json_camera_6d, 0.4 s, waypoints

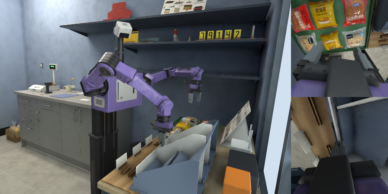R 88 245 954, -4 98 17, 88 11 -46, 4. L 367 27 1342, -5 98 18, -74 9 -66, 94. Base. Camera 1359, 3 -98 -17
{"right": {"position": [0.088, 0.245, 0.954], "rotation": [0.471, -0.133, 0.872, 0.881, 0.112, -0.459], "gripper": 0.004}, "left": {"position": [0.367, 0.027, 1.342], "rotation": [0.668, 0.163, -0.726, -0.743, 0.087, -0.664], "gripper": 0.094}, "base": [0.000, 0.000, 0.000]}

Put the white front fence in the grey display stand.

{"right": {"position": [0.087, 0.256, 0.957], "rotation": [0.468, -0.133, 0.874, 0.883, 0.112, -0.456], "gripper": 0.000}, "left": {"position": [0.367, 0.027, 1.343], "rotation": [0.669, 0.163, -0.726, -0.742, 0.088, -0.664], "gripper": 0.094}, "base": [0.000, 0.000, 0.000]}
